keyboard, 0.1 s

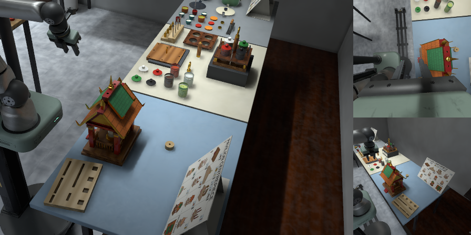R -343 819 1282, 12 91 40, 96 0 -29, 38. Base. Camera 2149, 6 66 75, 100 -10 0

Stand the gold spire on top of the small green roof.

> a1 f1
